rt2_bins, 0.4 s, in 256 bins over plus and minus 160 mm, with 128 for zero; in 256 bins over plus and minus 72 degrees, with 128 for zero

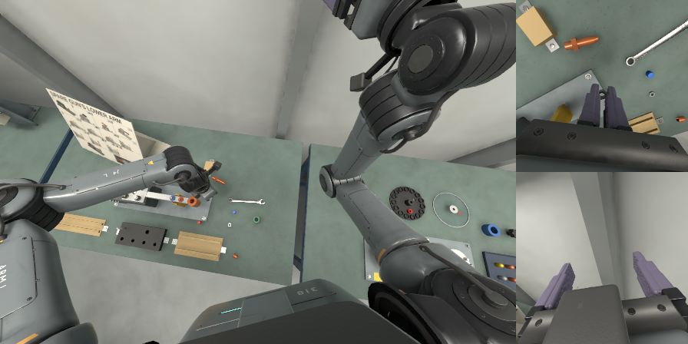R 538 -240 669, 99 0 -14, 0 -100 0, 94. L 394 152 118, 1 0 -100, -87 -50 0, 12. Base. Camera 211 -11 827, 30 -7 -95, -21 -98 0

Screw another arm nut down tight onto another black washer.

0 128 128 128 128 128 128 0 133 163 174 128 128 194 255 128 128 128
